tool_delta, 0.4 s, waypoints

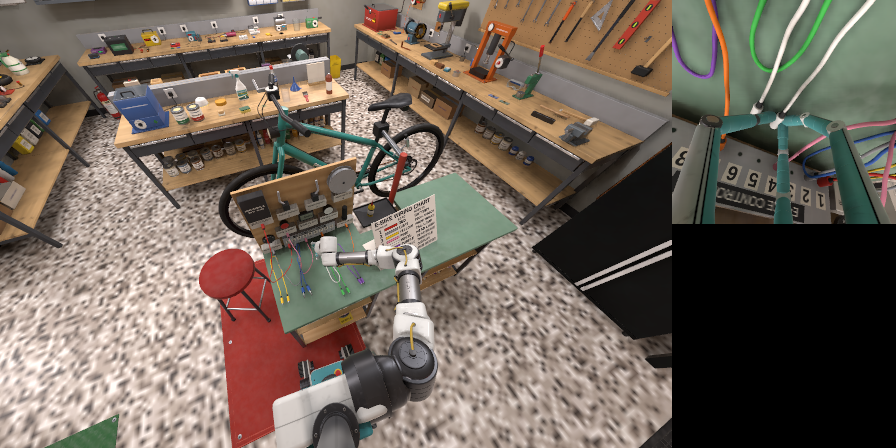R -124 1155 659, -28 88 39, -89 -9 -44, 5, tips 0 -19 198, 3 1 199, -4 1 199. Base. Camera 1167, -1 80 59, 100 1 0

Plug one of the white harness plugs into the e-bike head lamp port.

R501501500499501500516t500517494i475486487m526487487
